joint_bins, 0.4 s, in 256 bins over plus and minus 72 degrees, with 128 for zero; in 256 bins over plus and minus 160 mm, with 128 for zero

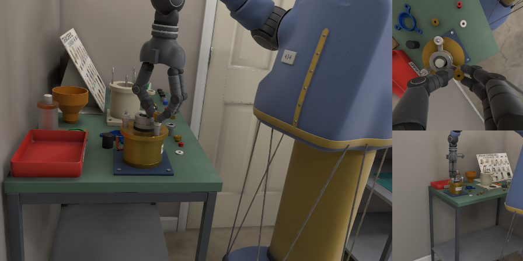R joints 124 16 -115 113 -64 24 58, 656 30 160, -1 0 -100, -60 80 0, 12, tips 0 -19 176, 15 15 177, -15 17 177. Torso joints 624. Camera 1015 743 400, -53 -78 -33, -85 52 13

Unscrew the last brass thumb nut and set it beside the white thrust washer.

134 125 121 128 136 131 56 0 128 128 128 128 128 128 128 128 128 128
